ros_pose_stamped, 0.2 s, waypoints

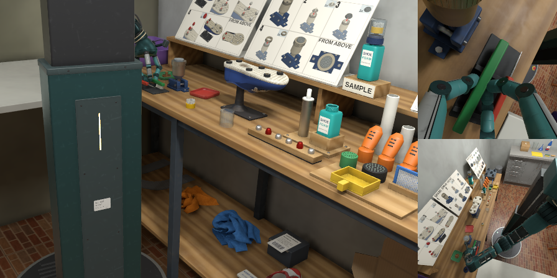R 361 -366 32, -45 1 -89, -18 98 10, 8, tips 0 -23 154, 6 4 148, -5 3 149. Base. Camera -1240 322 504, 79 -48 -38, -50 -87 6
pose: {position: {x: 0.3606, y: -0.3657, z: 0.0324}, orientation: {x: 0.100, y: -0.968, z: -0.029, w: 0.227}}
gripper: {position: 0.0079}
thumb: {thumb_x: 0.0000, thumb_y: -0.0232, thumb_z: 0.1545}
index: {index_x: 0.0063, index_y: 0.0036, index_z: 0.1483}
middle: {middle_x: -0.0054, middle_y: 0.0031, middle_z: 0.1488}
base: {forward: 0.0000, left: 0.0000, turn_left: 0.000}

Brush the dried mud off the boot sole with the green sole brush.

pose: {position: {x: 0.3581, y: -0.3662, z: 0.0534}, orientation: {x: 0.099, y: -0.968, z: -0.029, w: 0.227}}
gripper: {position: 0.0000}
thumb: {thumb_x: 0.0000, thumb_y: 0.0030, thumb_z: 0.1423}
index: {index_x: -0.0106, index_y: -0.0063, index_z: 0.1355}
middle: {middle_x: 0.0112, middle_y: -0.0066, middle_z: 0.1362}
